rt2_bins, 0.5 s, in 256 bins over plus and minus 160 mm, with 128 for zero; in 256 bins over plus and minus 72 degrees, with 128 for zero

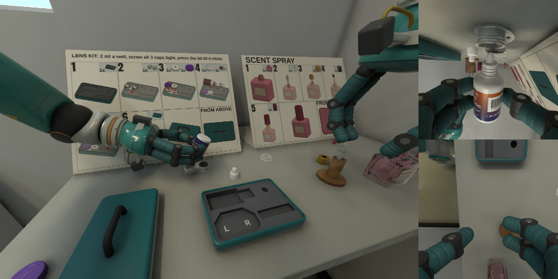R 313 -289 131, -1 0 -100, 100 6 -1, 32, tips 0 -25 145, 12 24 147, -12 24 147. L 464 -63 66, -13 -95 -27, 99 -14 0, 26, tips 0 21 145, 12 -21 146, -12 -21 146. Base. Head -14 26. Camera 194 -23 216, 87 -22 -44, -25 -97 0

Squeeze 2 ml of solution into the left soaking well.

0 128 128 128 128 128 128 190 128 128 128 128 128 128 128 128 128 128 128 128 128 128 128 232 128 128 128 128 129 128 128 128 128 128 128 128 128 128
